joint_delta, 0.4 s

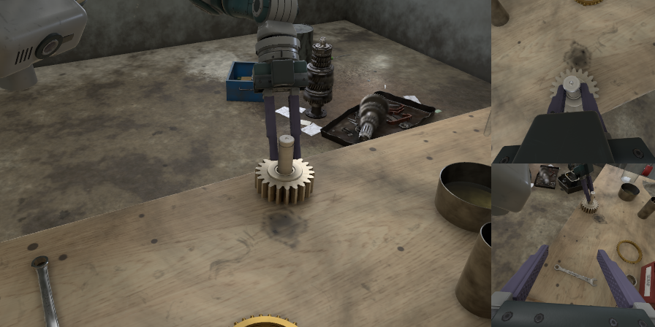R joints 71 38 -55 88 -61 89 -63, 326 -50 243, -27 71 -65, 93 38 3, 80. L joints -47 38 42 129 68 -62 -24, 254 343 65, 57 -19 -80, -33 -94 -1, 23. Torso joints 648. Camera 719 71 419, -75 33 -57, 41 91 -1

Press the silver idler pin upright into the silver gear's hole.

R501500500500500500501500 L502500495498494501501515
